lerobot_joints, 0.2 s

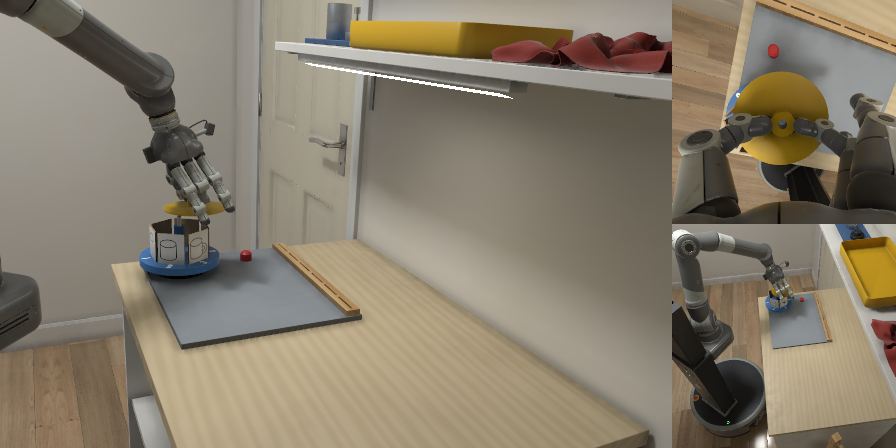R joints -42 11 -61 117 -14 49 97, 533 -177 175, 20 -25 -95, -60 -80 8, 25, tips 0 -27 157, 30 95 176, 0 22 159, -30 94 176. Torso joints 628. Base. Camera -643 -797 541, 93 24 -29, 26 -96 5
{"j1.pos": -42.1, "j2.pos": 10.8, "j3.pos": -61.4, "j4.pos": 116.9, "j5.pos": -14.0, "j6.pos": 48.7, "j7.pos": 96.7, "grip.pos": 17, "thumb_x.pos": 0.0, "thumb_y.pos": -26.7, "thumb_z.pos": 157.3, "index_x.pos": 30.3, "index_y.pos": 94.6, "index_z.pos": 176.5, "middle_x.pos": 0.0, "middle_y.pos": 21.8, "middle_z.pos": 159.3, "ring_x.pos": -30.3, "ring_y.pos": 94.2, "ring_z.pos": 176.4, "t1.pos": 628.3, "forward.pos": 0.0, "left.pos": 0.0, "turn_left.pos": 0.0}

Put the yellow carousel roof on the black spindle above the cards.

{"j1.pos": -47.8, "j2.pos": 9.2, "j3.pos": -62.2, "j4.pos": 118.5, "j5.pos": -17.9, "j6.pos": 49.6, "j7.pos": 103.3, "grip.pos": 7, "thumb_x.pos": 0.0, "thumb_y.pos": -19.2, "thumb_z.pos": 154.3, "index_x.pos": 30.3, "index_y.pos": 94.5, "index_z.pos": 176.6, "middle_x.pos": 0.0, "middle_y.pos": 10.7, "middle_z.pos": 154.4, "ring_x.pos": -30.3, "ring_y.pos": 94.3, "ring_z.pos": 176.3, "t1.pos": 628.3, "forward.pos": 0.0, "left.pos": 0.0, "turn_left.pos": 0.0}
